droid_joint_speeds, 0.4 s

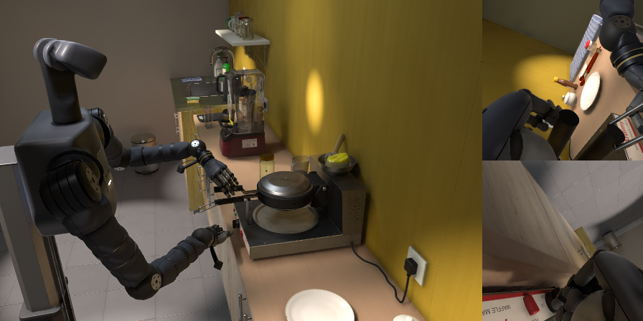R joints 19 -4 -56 68 -147 21 34, 505 206 902, 86 51 -7, -42 60 -68, 0, tips 21 44 80, 17 48 124, 6 44 74, -10 40 66, -22 39 60. L joints 8 49 -9 101 106 -59 -97, 505 243 1057, 51 -35 -79, 5 92 -38, 77, tips 14 -1 126, 21 -94 128, 4 -92 128, -13 -91 125, -31 -88 109. Torso joints 865. Camera 256 -1082 1773, 21 89 -40, 97 -23 -2

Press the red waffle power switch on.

[0.27, 0.01, -0.24, -0.24, 0.20, -0.17, 0.12, 1.00, 0.000, 0.000, 0.000, 0.000, 0.000, 0.000, 0.000, 0.000, 0.000, 0.000, 0.000, 0.000, 0.000, 0.000, 0.000, -0.01, 0.03, 0.03, 0.03, 0.02, -0.01, 0.03, 0.00, 0.000, 0.000, 0.000, 0.000, 0.000, 0.000, -0.002, -0.004, -0.001, 0.000, -0.016, -0.005, 0.004, -0.013, -0.007, 0.001]
